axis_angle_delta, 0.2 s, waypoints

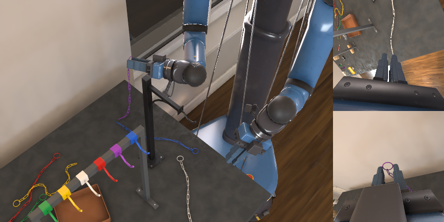R 366 -306 296, 15 -98 -14, -86 -6 -51, 24. L 509 133 244, 40 -35 -85, -36 79 -49, 10. Camera 1140 275 1292, -52 -30 -80, -50 87 0

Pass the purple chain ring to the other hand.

right position: 0.6 2.3 2.0; rotation: -0.91 0.12 0.39 8.9; gripper: 1.8
left position: 0.3 0.4 0.9; rotation: -0.56 0.28 0.78 5.8
